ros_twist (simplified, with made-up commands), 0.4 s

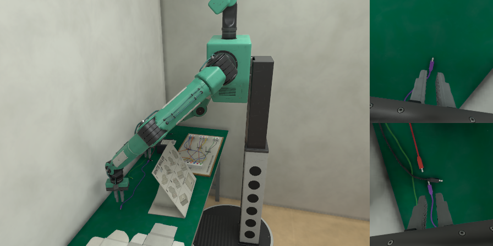R 575 -93 43, 0 0 -100, -100 6 0, 16. L 584 364 45, 0 0 -100, 98 20 0, 16. Base. Camera 12 1428 990, 18 -90 -41, -98 -18 -3

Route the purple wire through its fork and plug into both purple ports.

right_twist: {linear: {x: 0.001, y: 0.000, z: -0.027}, angular: {x: 0.00, y: -0.01, z: 0.01}}
right_gripper: {position: 0.016}
left_twist: {linear: {x: -0.003, y: 0.001, z: -0.031}, angular: {x: 0.00, y: -0.01, z: 0.00}}
left_gripper: {position: 0.016}
cmd_vel: {linear: {x: 0.000, y: 0.000}, angular: {z: 0.000}}
